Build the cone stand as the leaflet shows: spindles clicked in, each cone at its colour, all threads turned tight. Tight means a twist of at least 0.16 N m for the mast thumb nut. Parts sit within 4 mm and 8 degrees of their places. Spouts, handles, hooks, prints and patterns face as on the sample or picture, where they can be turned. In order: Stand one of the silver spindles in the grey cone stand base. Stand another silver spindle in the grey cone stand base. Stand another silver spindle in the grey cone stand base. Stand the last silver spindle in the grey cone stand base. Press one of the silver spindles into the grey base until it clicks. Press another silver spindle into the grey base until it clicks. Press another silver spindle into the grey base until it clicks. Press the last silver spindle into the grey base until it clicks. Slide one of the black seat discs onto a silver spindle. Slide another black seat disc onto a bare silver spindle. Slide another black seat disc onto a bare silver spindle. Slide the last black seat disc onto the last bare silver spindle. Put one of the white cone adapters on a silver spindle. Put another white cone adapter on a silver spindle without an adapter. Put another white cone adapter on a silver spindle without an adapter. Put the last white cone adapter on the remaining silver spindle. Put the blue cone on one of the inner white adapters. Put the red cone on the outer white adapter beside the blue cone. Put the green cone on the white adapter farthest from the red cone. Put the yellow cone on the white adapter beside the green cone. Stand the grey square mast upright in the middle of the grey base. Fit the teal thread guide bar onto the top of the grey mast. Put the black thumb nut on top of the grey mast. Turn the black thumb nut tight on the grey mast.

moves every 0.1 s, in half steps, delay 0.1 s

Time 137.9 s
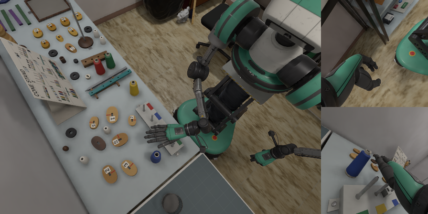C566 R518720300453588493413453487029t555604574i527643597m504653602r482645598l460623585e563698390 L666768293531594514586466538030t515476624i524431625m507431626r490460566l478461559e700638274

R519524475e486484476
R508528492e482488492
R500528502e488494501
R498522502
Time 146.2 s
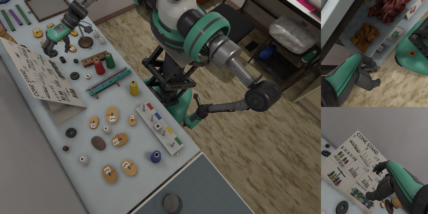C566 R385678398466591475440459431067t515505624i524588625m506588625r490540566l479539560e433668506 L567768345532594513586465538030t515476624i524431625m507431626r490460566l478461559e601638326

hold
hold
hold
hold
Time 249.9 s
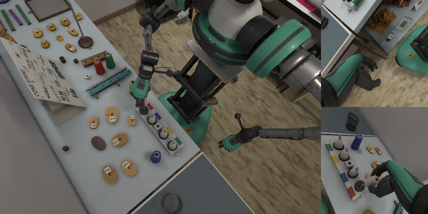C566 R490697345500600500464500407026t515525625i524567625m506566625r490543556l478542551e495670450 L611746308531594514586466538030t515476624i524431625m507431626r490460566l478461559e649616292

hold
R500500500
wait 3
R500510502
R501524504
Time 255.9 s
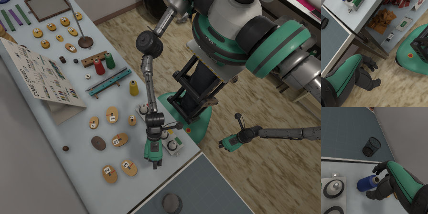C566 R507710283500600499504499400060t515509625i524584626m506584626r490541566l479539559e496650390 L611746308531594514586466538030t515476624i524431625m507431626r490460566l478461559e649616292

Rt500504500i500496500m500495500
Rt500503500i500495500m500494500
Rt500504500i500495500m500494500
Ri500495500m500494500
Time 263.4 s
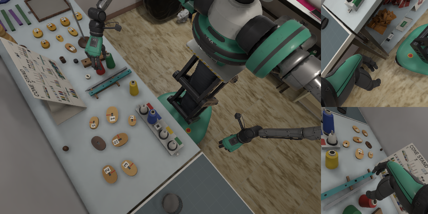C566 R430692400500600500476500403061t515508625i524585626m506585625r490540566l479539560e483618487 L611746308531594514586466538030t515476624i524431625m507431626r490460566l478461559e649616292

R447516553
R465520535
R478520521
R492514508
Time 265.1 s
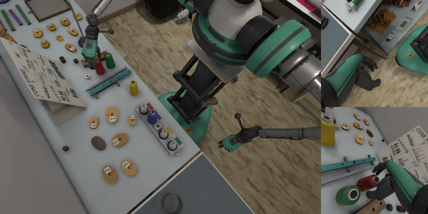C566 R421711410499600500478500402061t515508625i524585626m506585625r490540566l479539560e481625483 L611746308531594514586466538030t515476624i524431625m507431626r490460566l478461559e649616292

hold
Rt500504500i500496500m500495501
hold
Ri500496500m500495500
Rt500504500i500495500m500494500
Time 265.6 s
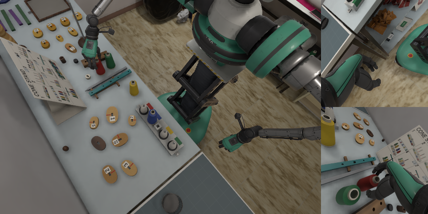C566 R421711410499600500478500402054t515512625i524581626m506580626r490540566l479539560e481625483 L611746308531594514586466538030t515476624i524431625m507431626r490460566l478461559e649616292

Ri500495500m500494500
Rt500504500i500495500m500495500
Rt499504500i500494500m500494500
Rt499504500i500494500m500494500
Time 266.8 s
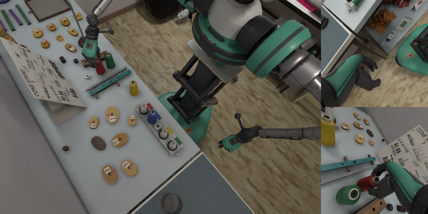C566 R422710410499600500478500402034t515520624i524570625m506568625r490540563l479539557e481625483 L611746308531594514586466538030t515476624i524431625m507431626r490460566l478461559e649616292

R519446477500502500500r500500497
R539442456r500500497l500500498
R557448438500502500500r500500497l500500498
R567456427500502500500
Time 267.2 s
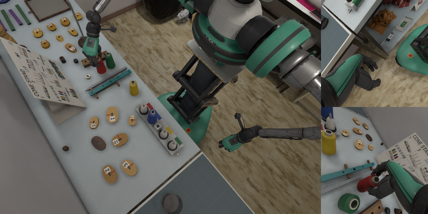C566 R429700402499600500477500403033t515520624i524569626m507568625r491540560l479539554e482620485 L611746308531594514586466538030t515476624i524431625m507431626r490460566l478461559e649616292

R571464424502504500500r499501497l500501498
R572466422
R572468422500504498500
R574470421500504498500r500501499l500501499
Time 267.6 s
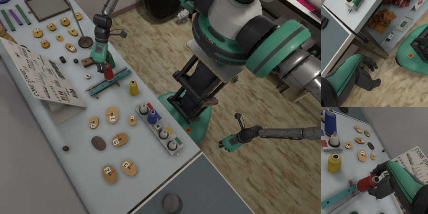C566 R443693387499600501475500403033t515520624i524569626m507567625r490540557l479540552e481621484 L611746308531594514586466538030t515476624i524431625m507431626r490460566l478461559e649616292

R574468421500504498500
R574466421500504500500
R575466423500506500500r500502499l500501499
R577468425500506498500e474526450
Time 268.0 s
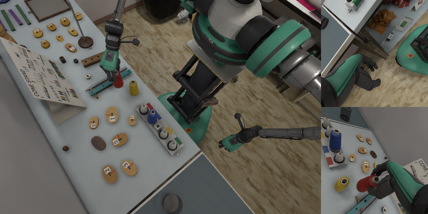C566 R459687371499600501472501404033t515520624i524569626m507567625r490542556l478541551e477626477 L611746308531594514586466538030t515476624i524431625m507431626r490460566l478461559e649616292

R578468429500506498500e473524445
R580468430500506500500
R581470432500506500500
R581472434500506500500
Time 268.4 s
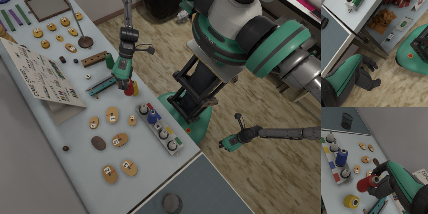C566 R475681357500600501468500405033t515520624i524569626m507567625r490543556l478542551e472632464 L611746308531594514586466538030t515476624i524431625m507431626r490460566l478461559e649616292

R574480440500506500500
R565490450
R547500465
R530508479500502500500
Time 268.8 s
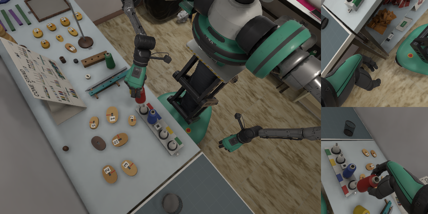C566 R488678347500600501465501406033t515520624i524569626m507567625r490543556l478542551e470638450 L611746308531594514586466538030t515476624i524431625m507431626r490460566l478461559e649616292

R516510488
R507508494
R502504500
R500502500
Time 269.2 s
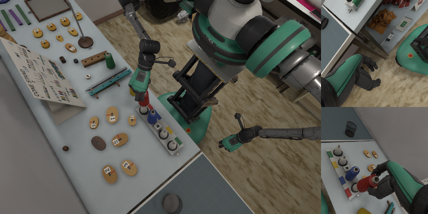C566 R490680345500600501464501407033t515520624i524569626m507567625r490543556l478542551e470640448 L611746308531594514586466538030t515476624i524431625m507431626r490460566l478461559e649616292

hold
hold
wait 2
R498514502495500497500
R497530503495500495500
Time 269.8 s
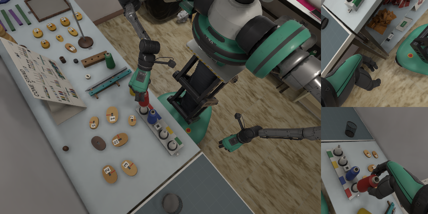C566 R490681345501600499464500407033t515520624i524569626m507567625r490543556l478542551e470640449 L611746308531594514586466538030t515476624i524431625m507431626r490460566l478461559e649616292

R497548505
R498554502498500498500e508512508
R500564500
R500566498
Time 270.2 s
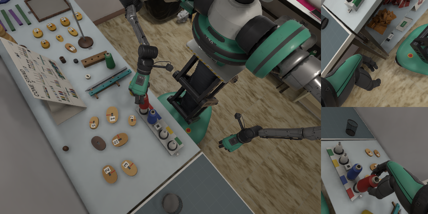C566 R489692345502600498464499407033t515520624i524569626m507567625r490543556l478542551e472643451 L611746308531594514586466538030t515476624i524431625m507431626r490460566l478461559e649616292

R502558500
R500542500
R500528500
R500520500
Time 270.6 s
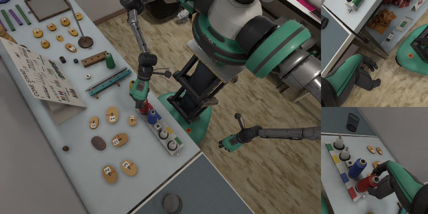C566 R490702345502600498464499407033t515520624i524569626m507567625r490543556l478542551e474647451 L611746308531594514586466538030t515476624i524431625m507431626r490460566l478461559e649616292

R500510500
hold
hold
Rt502514498i499492498m499494499
R500496500t501505499i500497499m500498499
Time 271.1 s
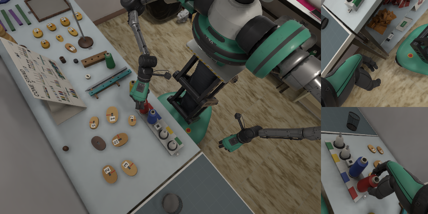C566 R490703345502600498464499407034t515520624i524569626m507568625r490543556l478542551e474647451 L611746308531594514586466538030t515476624i524431625m507431626r490460566l478461559e649616292

Rt500499500i500501500m500501500
R500492500t500499500
R500472500t500499500i500502500m500502500
R497450505t500498500i500503500m500502500
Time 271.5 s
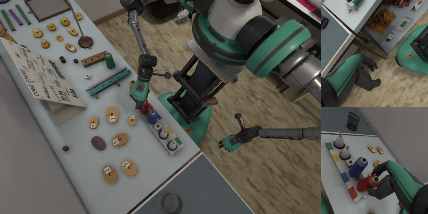C566 R490701345502600498464499407037t515517624i524571626m507569625r490543556l478542551e474647451 L611746308531594514586466538030t515476624i524431625m507431626r490460566l478461559e649616292

R483438524500502500500t500495500i500507500m500507500r500499501l500499501
R466442547t500490500i500512500m500513500r500497503
R450460569502504500500t500491500i499512500m500513500r500498506l501498505
R442482585502504500500t500495500m500509500r500499504l501499503e510438588
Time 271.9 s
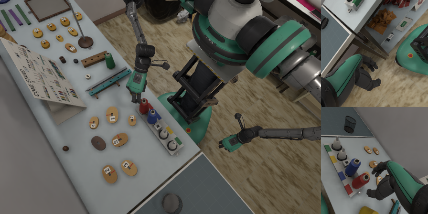C566 R484690353502600498463499407057t515509624i524582626m507581625r490540559l478541553e473639461 L611746308531594514586466538030t515476624i524431625m507431626r490460566l478461559e649616292

R437496592502504500500t500499500r500500503l501499506
R435500593500504500500r500500502l500499504
R437502590500504502500l500499504
R437504590r500500502l500500502
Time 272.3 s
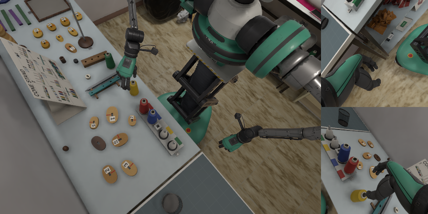C566 R471689372501600498460499408061t515508624i523585626m507584625r490540563l478539558e478626479 L611746308531594514586466538030t515476624i524431625m507431626r490460566l478461559e649616292

R437506590502504500500r500500502
R435506591i500499500r500500502
R435504591502504500500r500500502
R437504590502504502500
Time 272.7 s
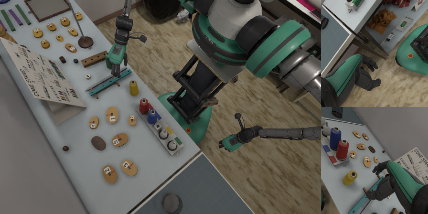C566 R458690390501600499458499409061t515508624i523585626m507584625r490540565l478539559e486615490 L611746308531594514586466538030t515476624i524431625m507431626r490460566l478461559e649616292

R437504590500504502500
R437506590500504500500
R438508588500504500500
R441510583502504500500
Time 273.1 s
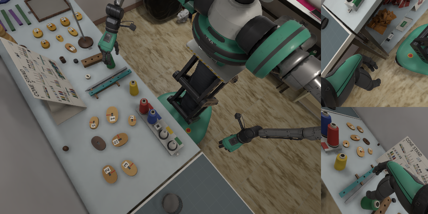C566 R444691408500600499455499410061t515508624i523585626m507584625r490540566l479539559e492607496 L611746308531594514586466538030t515476624i524431625m507431626r490460566l478461559e649616292

R451514571
R462516556
R475520534500502502500
R486518520
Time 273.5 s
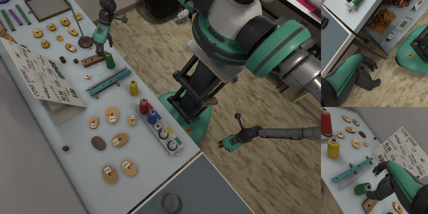C566 R436695420500600500454500411061t515508624i523585626m507584625r490540566l479539559e494605496 L611746308531594514586466538030t515476624i524431625m507431626r490460566l478461559e649616292

R495514507
R498508502
hold
hold
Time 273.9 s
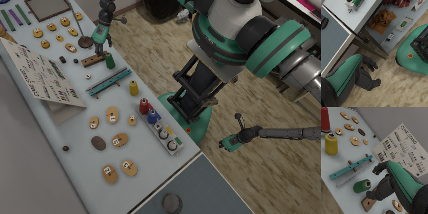C566 R435697421500600500454500411061t515508624i523585626m507584625r490540566l479539559e493606496 L611746308531594514586466538030t515476624i524431625m507431626r490460566l478461559e649616292

hold
R501524504
R501550506
R503558505500500502500
R501548504
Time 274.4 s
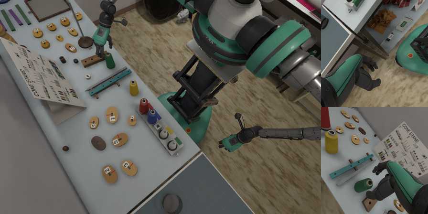C566 R435703422500600500454500411061t515508624i523585626m507584625r490540566l479539559e491609495 L611746308531594514586466538030t515476624i524431625m507431626r490460566l478461559e649616292

R500536502
R500528500
R500516500
hold
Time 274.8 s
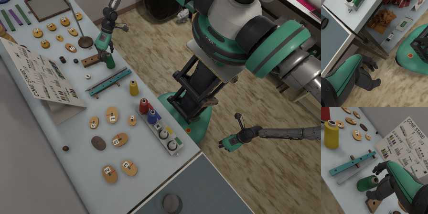C566 R435710422499600500454500411061t515508624i523585626m507584625r490540566l479539559e490612494 L611746308531594514586466538030t515476624i524431625m507431626r490460566l478461559e649616292

hold
hold
Rt500505500i500496500m500495500
hold
Rt500505500m500495500
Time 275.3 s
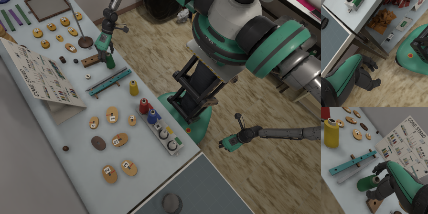C566 R435711422499600500454499411055t515512624i523582626m507581625r490540566l479539559e490612494 L611746308531594514586466538030t515476624i524431625m507431626r490460566l478461559e649616292

Rt500504500i500495500m500495500
Rt500504500m500495500
Rt500504500i500495500m500495500
Rt500504500i500494500m500495500
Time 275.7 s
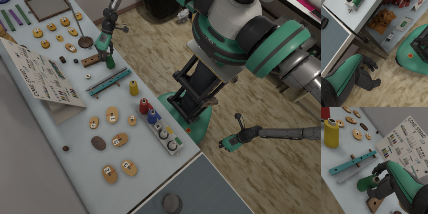C566 R435711422499600500454499411045t515516624i523577626m507575625r490540566l479539559e490612494 L611746308531594514586466538030t515476624i524431625m507431626r490460566l478461559e649616292

Rt500504500i500494500m500495500
Rt500504500i500493500m500495500
Rt500504500i500493500m500495500
Rt500501500i500498500m500499500
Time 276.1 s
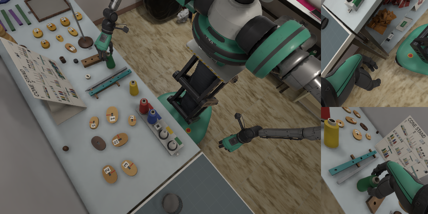C566 R435711422499600500454499411037t515519625i524570626m507570626r490540566l479539559e490612494 L611746308531594514586466538030t515476624i524431625m507431626r490460566l478461559e649616292

Rt500508499i500496499m500497499r500500499l500500499
Rt501515497i499494498m499495498r500500497l500500497
Rt501519496i499491497m499492497l501500497
R503486495t502518496r500500497
R505462487498498500500t502519496i499489497m500491497r500500497l501501498
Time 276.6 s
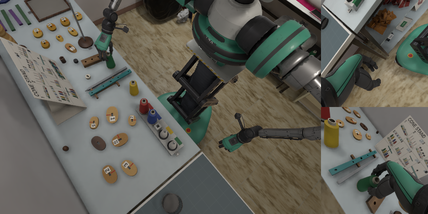C566 R435711422499600500454500411034t515520624i524570625m506569625r490540563l479539557e490611494 L611746308531594514586466538030t515476624i524431625m507431626r490460566l478461559e649616292

R513444466498496500500l500500498
R525442441500494500500r500500497l500500498
R536448416500494500500r500500497l500500498
R541454402498494500500
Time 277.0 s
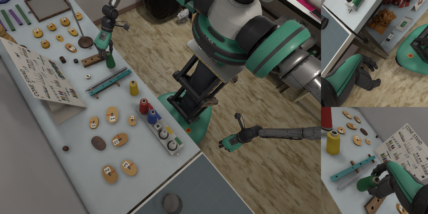C566 R439700413499600500456499410034t515520624i524569625m506569625r491540560l479540554e490610494 L611746308531594514586466538030t515476624i524431625m507431626r490460566l478461559e649616292

R542460398496494501500i498490498r500501498l500501498
R544462398496494499500
R544464398496494499500
R547466399496494501500r499501499l500501499
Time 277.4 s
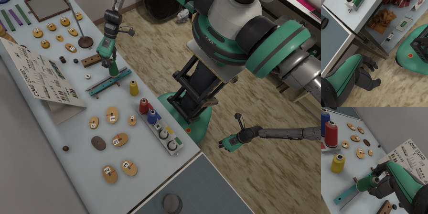C566 R448693393499600497460497408034t515520624i524569626m506569625r491541558l479541552e485616489 L611746308531594514586466538030t515476624i524431625m507431626r490460566l478461559e649616292

R549466399494494501500e463536455
R551466398494492501500
R549464401496492501500r500501499
R553468402498492500500
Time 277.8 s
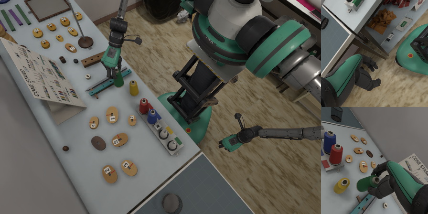C566 R458686372498600494465494407034t515520624i524569626m506569625r490542557l478542552e477624479 L611746308531594514586466538030t515476624i524431625m507431626r490460566l478461559e649616292

R553466402496494501500
R555466401496494501500
R558468405498492500500
R562472406500492502500
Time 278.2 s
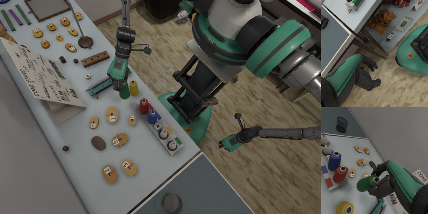C566 R469679353498600492469492405034t515520624i524569626m506569625r490542556l478542551e471632462 L611746308531594514586466538030t515476624i524431625m507431626r490460566l478461559e649616292

R567474407500492502500
R569476408502492500500e485518391
R572478412504492499500
R576482413504492499500
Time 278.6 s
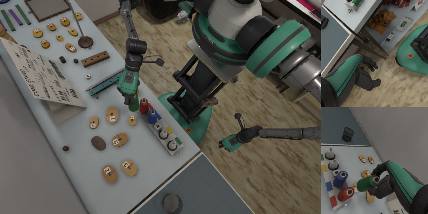C566 R483674334499600494474493404034t515520624i524569626m506569625r490542556l478542551e468637440 L611746308531594514586466538030t515476624i524431625m507431626r490460566l478461559e649616292

R584488417504492499500
R586492421504492499500
R589496424504492501500
R592502428504490499500e533500400
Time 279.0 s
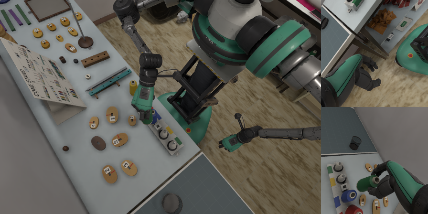C566 R499673317500600497480497402034t515520624i524569626m506569625r490542556l478542551e472639417 L611746308531594514586466538030t515476624i524431625m507431626r490460566l478461559e649616292

R591506430502490500500e536498408
R592512436502492500500e544500414
R586518443502492500500e546506424
R573520452500494500500e542506441
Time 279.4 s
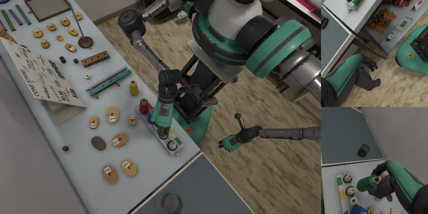C566 R518675304500600500486500401034t515520624i524569626m506569625r490542556l478542551e481639399 L611746308531594514586466538030t515476624i524431625m507431626r490460566l478461559e649616292

R554524467500496500500
R535520482
R517516492500498500500
R505510497
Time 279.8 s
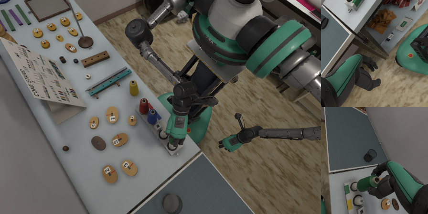C566 R528679298500600501489501401034t515520624i524569626m506569625r490542556l478542551e486641393 L611746308531594514586466538030t515476624i524431625m507431626r490460566l478461559e649616292

hold
R500500500
hold
hold
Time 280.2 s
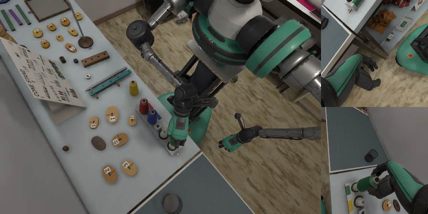C566 R529680297500600501489501401034t515520624i524569626m506569625r490542556l478542551e486641393 L611746308531594514586466538030t515476624i524431625m507431626r490460566l478461559e649616292

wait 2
R500510500500500498500
R498526498499500496500
R498544500
R500554500
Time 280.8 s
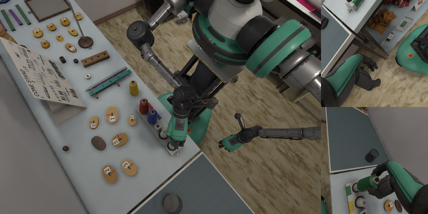C566 R528685297502600500489500401034t515520624i524569626m506569625r490542556l478542551e487643395 L611746308531594514586466538030t515476624i524431625m507431626r490460566l478461559e649616292

R500564500
R500566500
R500556500
R500542500
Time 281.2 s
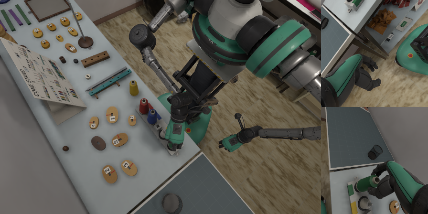C566 R529698297502600500489501401034t515520624i524569626m506569625r490542556l478542551e489649396 L611746308531594514586466538030t515476624i524431625m507431626r490460566l478461559e649616292

R500526500
R502520502
hold
R500502500
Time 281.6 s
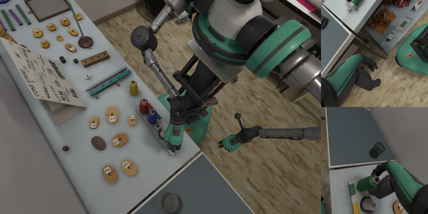C566 R529702297501600500489501401034t515520624i524569626m506569625r490542556l478542551e490651397 L611746308531594514586466538030t515476624i524431625m507431626r490460566l478461559e649616292

Re496494499
hold
hold
hold
